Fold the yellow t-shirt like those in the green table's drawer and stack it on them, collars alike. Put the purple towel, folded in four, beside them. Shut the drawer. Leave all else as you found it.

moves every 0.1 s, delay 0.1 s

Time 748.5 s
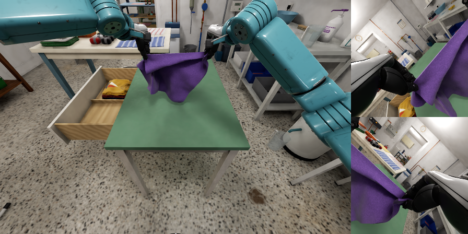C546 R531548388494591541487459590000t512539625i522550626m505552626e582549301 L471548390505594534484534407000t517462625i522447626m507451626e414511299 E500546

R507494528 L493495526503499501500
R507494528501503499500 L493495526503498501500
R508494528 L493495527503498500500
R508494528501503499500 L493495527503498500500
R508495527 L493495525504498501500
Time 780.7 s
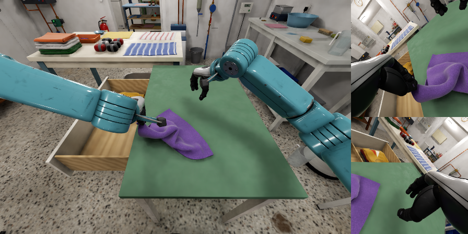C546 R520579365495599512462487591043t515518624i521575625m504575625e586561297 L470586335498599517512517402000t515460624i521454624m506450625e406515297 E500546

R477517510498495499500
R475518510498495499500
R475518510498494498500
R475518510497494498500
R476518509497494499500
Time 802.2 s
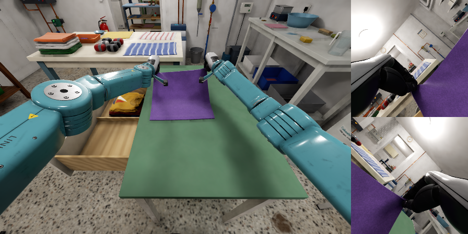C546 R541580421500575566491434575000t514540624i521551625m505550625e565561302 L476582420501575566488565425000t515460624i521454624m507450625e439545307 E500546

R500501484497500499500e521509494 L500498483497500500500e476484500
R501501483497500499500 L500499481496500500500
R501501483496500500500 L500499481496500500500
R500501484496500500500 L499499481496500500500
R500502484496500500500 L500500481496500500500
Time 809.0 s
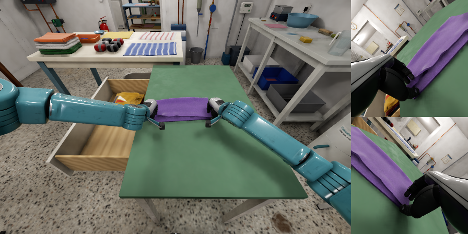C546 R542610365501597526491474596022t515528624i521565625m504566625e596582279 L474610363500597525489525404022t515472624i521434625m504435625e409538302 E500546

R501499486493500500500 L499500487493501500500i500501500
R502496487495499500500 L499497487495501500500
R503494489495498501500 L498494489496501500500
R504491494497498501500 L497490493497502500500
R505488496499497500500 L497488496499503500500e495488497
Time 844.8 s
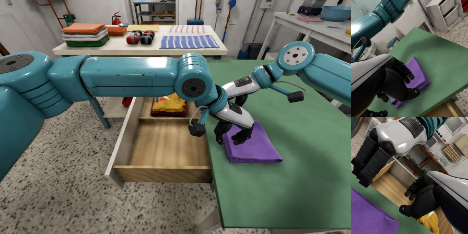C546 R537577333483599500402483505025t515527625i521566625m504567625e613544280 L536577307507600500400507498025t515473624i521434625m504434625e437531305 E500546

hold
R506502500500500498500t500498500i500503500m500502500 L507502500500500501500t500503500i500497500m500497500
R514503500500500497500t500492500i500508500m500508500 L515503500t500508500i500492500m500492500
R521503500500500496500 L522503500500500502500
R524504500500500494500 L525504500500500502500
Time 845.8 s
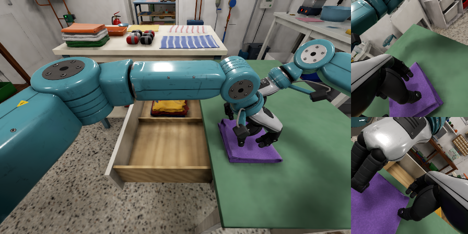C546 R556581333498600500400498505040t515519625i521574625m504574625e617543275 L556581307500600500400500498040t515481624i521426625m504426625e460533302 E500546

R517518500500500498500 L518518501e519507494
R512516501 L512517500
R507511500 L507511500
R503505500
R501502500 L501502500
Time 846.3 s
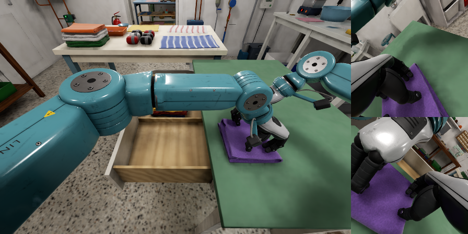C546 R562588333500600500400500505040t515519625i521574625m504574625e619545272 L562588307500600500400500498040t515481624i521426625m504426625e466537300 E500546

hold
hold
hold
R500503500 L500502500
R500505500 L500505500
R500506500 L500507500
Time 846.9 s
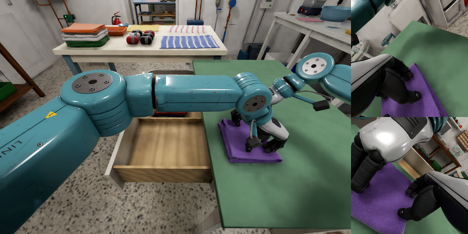C546 R562589333500600500400500505040t515519625i521574625m504574625e619545272 L562589307500600500400500498040t515481624i521426625m504426625e467537300 E500546

R500506500 L500506500
R500505500 L500504500
hold
R500501500 L500501500
Lm500499501
Ri500501501 L500501500
Lt499500500
hold
Rm500501501
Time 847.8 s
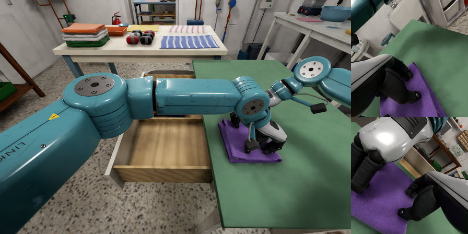C546 R562590333500600500400500505040t515519624i521574626m504574625e619546272 L562590307500600500400500498040t515481624i521426625m504426625e467538300 E500546

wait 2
R497502500 L497501500
R492502500 L492501500
R488501500i500501500 L487502501
R486501500 L485501501
R485501501 L486501501
R486501501 L487502501t501501501
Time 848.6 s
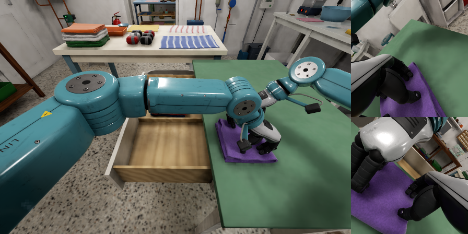C546 R557591333500600500400500505040t515519624i521574626m504574625e617547275 L557590307500600500400500498040t515480624i521426625m504425626e460538302 E500546

R486501500i500502499 L486502501m500500499
R486501500 L486502500
R486501500 L486501500t500502500
R485501500 L486501501
R485501500i500501501 L486502501
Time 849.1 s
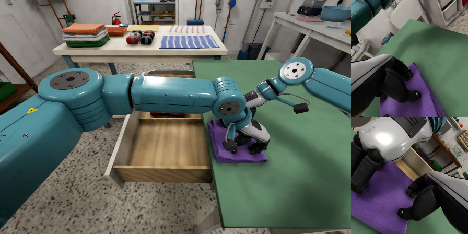C546 R550591333500600500400500505040t515519624i521575625m504574625e614547278 L550591307500600500400500498040t515480625i521426625m504425625e453538304 E500546

R486501500t500500499 L486502501t500502500m500501501
R486501500 L486501500t500503500
R486502501 L486501500
R486501501m501502500 L486502501
R486501500 L486502501
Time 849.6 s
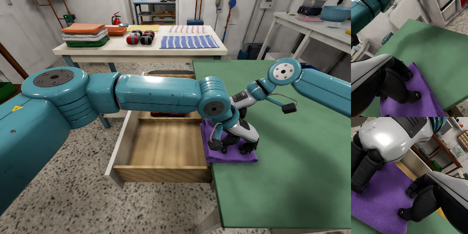C546 R543591333500600500400500505040t515519624i521574625m504574625e611548281 L543591307501600500400501498040t515481624i521426625m504426625e446538305 E500546

R486501500t500500501 L486502500
R486501500 L486502500
R489501500m500501500 L489502501
R494502500m499501500 L494502501
hold
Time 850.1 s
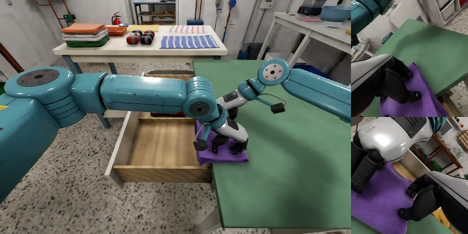C546 R537591333500600500400500505041t515519624i521574625m505575625e609548283 L537591307501600500400501498040t515481624i521426625m504426626e440538306 E500546

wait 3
Rm500501501
Lm499500500
hold
hold
Lt501501500i500500501
hold
Lm501500500
hold
hold
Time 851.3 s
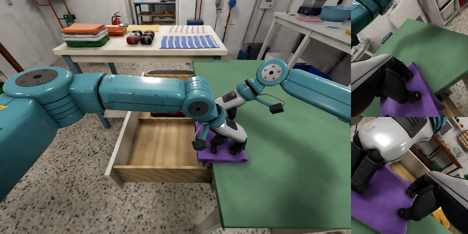C546 R537591333500600500400500505041t515519624i521574625m504575625e609548283 L536591307500600500400500499040t515481624i521426626m504426625e440538306 E500546

hold
R499494500t500496500i500505500m500505500 L499495501t501505500i501496500m500496500
R499487500499500500500t500489500i499512500m500512500 L498487501t501512499i501489499m500489499
R496481500t500482499i499519499m500519499 L496481501t500520499i500483499m500482499
R494480500500500498500t500482500i500517500m500517500 L494479501499500498500t499519500i500483500m500482500
R491486500500500493500t500485500i501514500m500514500 L491486502499500494500t499516500i499484500m500484500
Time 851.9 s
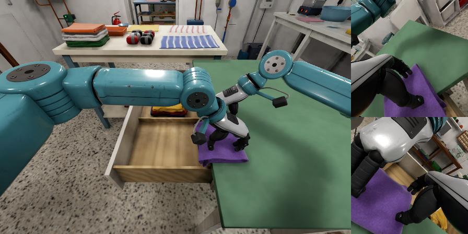C546 R535584333501600500400501505075t515503624i520593625m504593625e607545285 L535584307501600500400501498075t516499624i521409625m504409625e438535306 E500546

R489494501500500489500i501507500m500507500 L489493502500500490500t500513500i500488500m500485501
R486499501500500487500 L487498501500500488500t500509499m500490500
R485501500500500486500 L486499500500500487500i500495499e469513496
R485501500500500486500 L486500500500500487500
R485501501500500487500e474486515 L486501501500500488500
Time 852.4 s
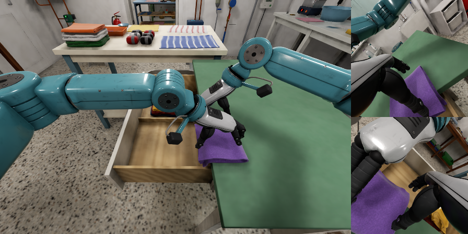C546 R529582334525597499403525505090t515494624i521600625m504600625e597539293 L529581308523597500403523498096t515512623i521395625m504394625e423541304 E500546

R485502501500500487500 L486501501499500488500
R486502500500500487500 L486501501499500488500
R486503500500500486500 L487502501500500487500
R486505500500500486500 L488504501500500487500
R488508500500500487500 L489508501500500488500
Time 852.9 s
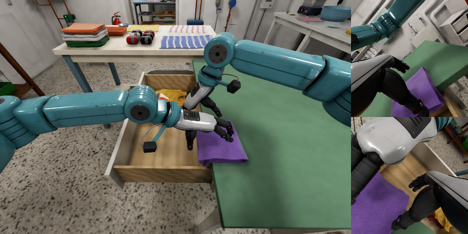C546 R522584334548587499413548505090t515494624i521600625m504600625e581534300 L522582309545589499411545498096t515513623i521395624m504394625e409552298 E500546

R489510500500500487500 L491512501500500488500
R490512499500500487500 L492515501499500488500
R490513499500500487500 L493517501499500488500
R492514499500500487500 L494518501500500488500
R493515499500500487500 L495518501500500489500
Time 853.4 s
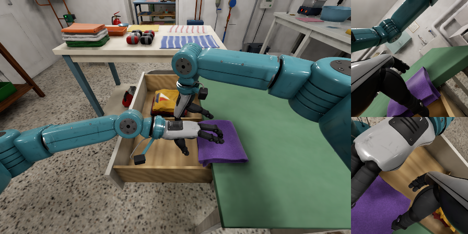C546 R518590334568573498427568505090t515494624i521600625m504600625e565534303 L519589309564577498423564497096t515513623i521395624m504394625e402570288 E500546

R496516499500500490500 L498519501500500491500
R500517499500499493500 L503519500501500493500
R505514500 L506516500
R505510499500500499500e503501500 L506511500500500499500
R504505499 L503506500
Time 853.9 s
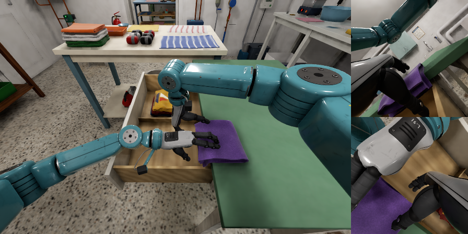C546 R519597333577564498436577504090t515494624i521600625m504600625e559537304 L520598309572570498430572498096t515513623i521395624m504394625e405584280 E500546

R501502500
hold
hold
R499500500500500499500t500497500i500503500m500503500 L495496500
R499499500500499497500t500493499i500506499m500507500 L488493500
R498499499500499496500 L482490499e484491496
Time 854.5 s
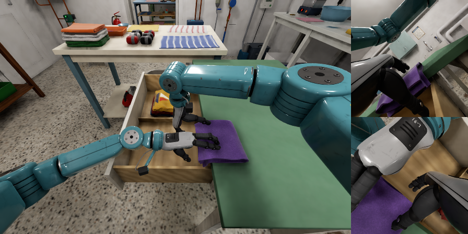C546 R519597333577564498437577504094t515492624i521602625m504601625e558536304 L519597309571570498430571497096t515513623i521395624m504394625e404583279 E500546

R498500499499499495500 L479488499e482490494
R498500499499499495500 L478487500e482492493
R497501499499499495500 L478487499e482493492
R498501498500499494500 L478488497e482491492
R498501496500499494500 L478488494501500501500
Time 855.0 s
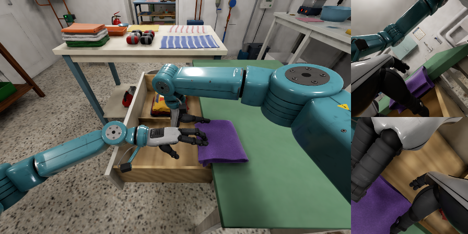C546 R518597333583556499444583502096t515488623i521605624m504606625e552537303 L507591309571570499430571497096t515513623i521395624m504394625e394578276 E500546

R498502495500500494500 L479488491501500502500
R498502494500500493500e489507499 L481488489500501502500
R499503493500500493500e490509499 L481489488499501503500
R499503491500500493500e490509499 L481489487499500503500
R500503489500500493500e493508498 L481490486500500504500
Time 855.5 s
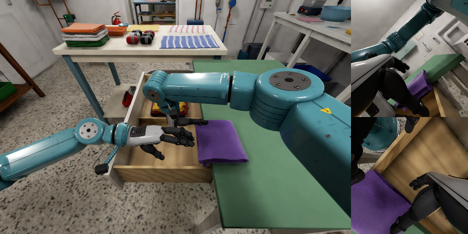C546 R517598329589545499455589501096t515488623i521605624m504606625e547540303 L496584303568573499427568498096t515513623i521395624m504394625e383571270 E500546

R502503487500500492500e495509499 L481491485500500504500
R505503485500500492500e497511500 L481493485500500505500
R508503484500500492500e502509500 L482494485500500505500
R515502487500500495500e511503501 L486495488500501503500
R521501491500500497500e518496503 L491497492500501502500
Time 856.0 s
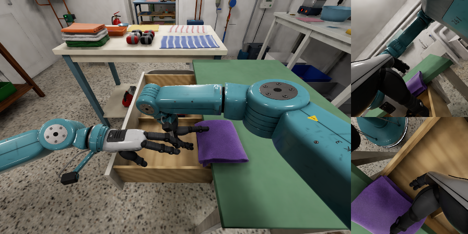C546 R520599322595532499468595501096t515488623i521605624m504606625e548544303 L486580296562578499422562498096t515513623i521395624m504394625e374562263 E500546

R524501496e521489503 L495499495
R524501499e520486503 L496500497
R519500500499501500500e516488501 L497499498
R513500500e510492500 L498499499
R506500500e505495500
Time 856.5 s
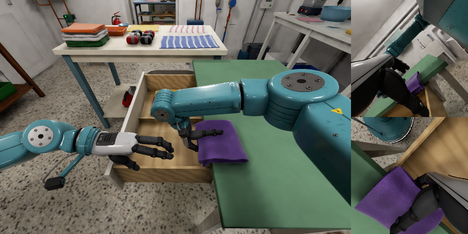C546 R532599320595531499469595501096t515488623i521605624m504606625e557538304 L483580294561579499421561498096t515513623i521395624m504394625e373560261 E500546

hold
hold
L500500500
hold
hold
hold
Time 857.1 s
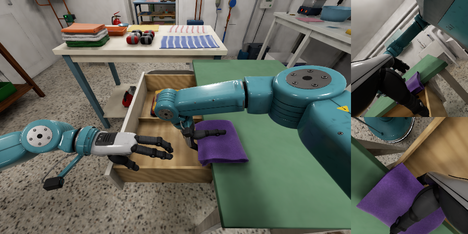C546 R532599320595531498469595501096t515488623i521605624m504606625e557538304 L483579294561579499421561498096t515513623i521395624m504394625e373560261 E500546

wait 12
R499498500
R498495500
R496493500
R495492500500500501500e495491500
R495492500e495486499
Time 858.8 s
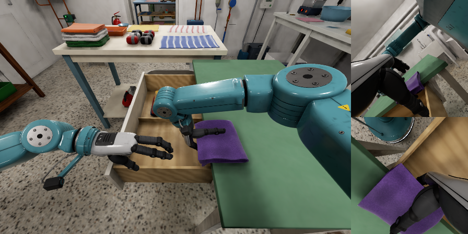C546 R531596320595531498469595501096t515488623i521605624m504606625e556536304 L483579294561579499421561498096t515513623i521395624m504394625e373560261 E500546

R495492500e494488499
R494492500
R494492500
R496491500
R497490500
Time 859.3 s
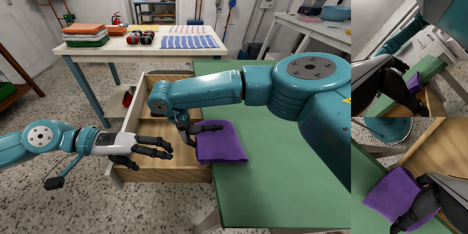C546 R528592320595531498469595501096t515488623i521605624m504606625e554532303 L483580294561579499421561498096t515513623i521395624m504394625e373560261 E500546

R498491500e498491499
R499491500e498489499
R500490500e498489499
R501490500e499490499
R500492500e498492499
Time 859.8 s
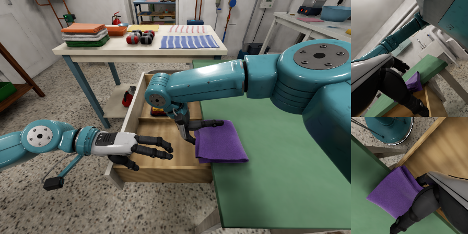C546 R528587320595531498469595501096t515488623i521605624m504606625e553526303 L483579294561579499421561498096t515513623i521395624m504394625e373560261 E500546

R500496500
R500498500
hold
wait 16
R500501500t500509501i500492501m500496500
R499502500m500495500
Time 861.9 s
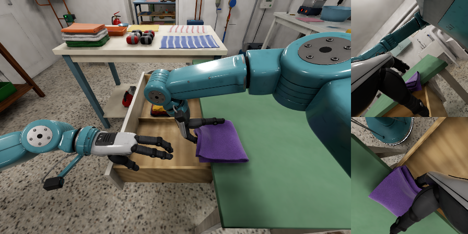C546 R528585320595531498469595501096t515488623i521605624m504606625e553525303 L483579294561579499421561498096t515513623i521395624m504394625e373560261 E500546

R499503500t500508501i500493501m500495500
R499503500t500506500i500495500m500495500
R499502500t500506500i500495500m500495500
R499502500t500506500i500496500m500495500
R499503500t500506500i500495500m500495500
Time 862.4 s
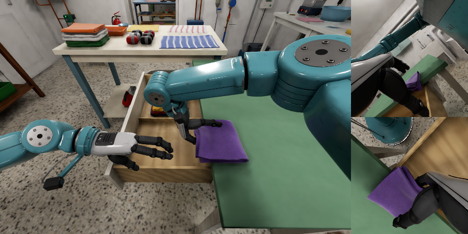C546 R527587320595531498469595501080t515501624i521593625m504598625e552526303 L483579294561579499421561498096t515513623i521395624m504394625e373560261 E500546

R499503500t500506500i500495500m500495500
R499503500t500506500i500495500m500495500
R499503500t500505500i500495500m500495500
R499502500t500505500i500495500m500495500
R499502500t500505500i500495500m500495500
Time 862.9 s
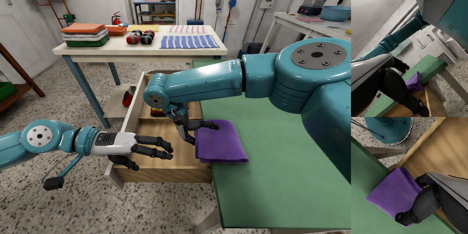C546 R527588320595531498469595501064t515509624i521586625m504590625e552527303 L483579294561579499421561498096t515513623i521395624m504394625e373560261 E500546

R499503500t500504500i500495500m500495500
R499503500t500504500i500495500m500495500
R499503500t500503500i500495500m500495500
R499502500t500503500i500495500m500495500
R499502500t500504500i500495500m500495500
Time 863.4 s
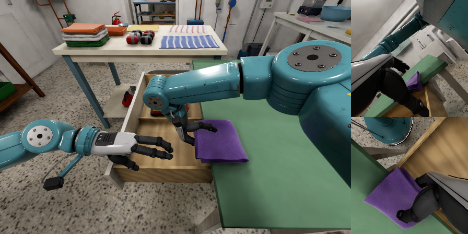C546 R526590320595531498469595501050t515515624i521578625m504582625e551528303 L483579294561579499421561498096t515513623i521395624m504394625e373560261 E500546

R499503501i500495500m500495500
R499503501t500504500i500495500m500495500
R499502500t500503500i500495500m500495500
R499502500t500504500i500495500m500495500
R499503500i500495500m500495500
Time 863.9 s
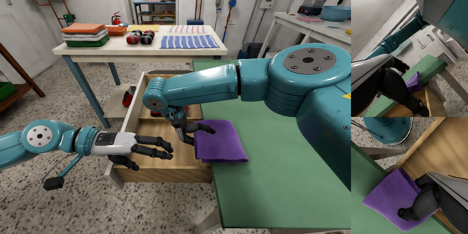C546 R526591320595531498469595501038t515520624i521571626m504575625e550529303 L483579294561579499421561498096t515513623i521395624m504394625e373560261 E500546

R499503500t500504500i500494500m500495500
R499503499t500504500i500494500m500495500
R499503499t500504500i500494500m500495500e501508501
R499502500t500504500i500494500m500495500e502510501
R499502501t500504500i500494500m500495500
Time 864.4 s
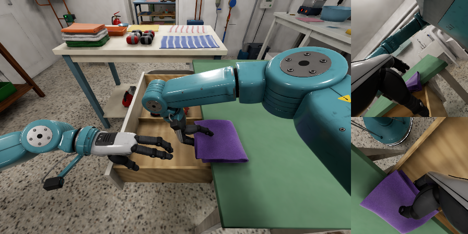C546 R525593320595531498469595501024t515526624i521562626m504567625e550532303 L483579294561579499421561498096t515513623i521395624m504394625e373560261 E500546

R499502500t500504500i500494500m500495500
R499502500t500505500i500493500m500495500
Rt500505500i500493500m500495500
Rt500506500i500492499m500495500
Rt500507500i500491498m500495500
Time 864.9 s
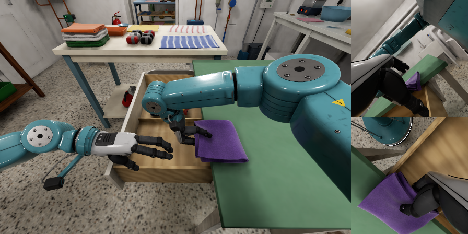C546 R525594320595531498469595501013t515529625i521555627m504559626e550533303 L483580294561579499421561498096t515513623i521395624m504394625e373560261 E500546

Rt500504499i500495498m500494499
Rm500494500
Ri499496499m500494500
Ri499497499m500494499
Rm500493499
